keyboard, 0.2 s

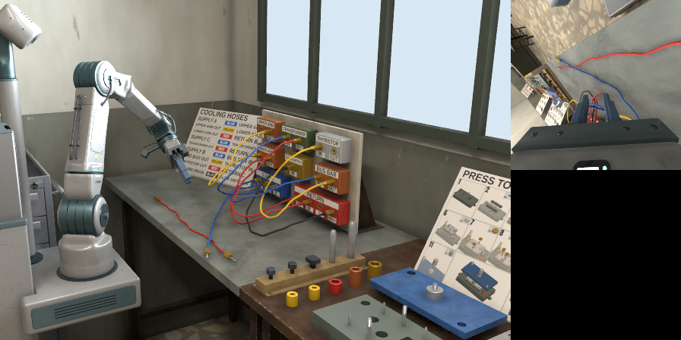R -220 478 1717, 48 71 -52, -7 62 78, 26. Base. Camera 611, 0 25 97, 100 0 0

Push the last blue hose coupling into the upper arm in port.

> d1 r6 s32 i3 e8
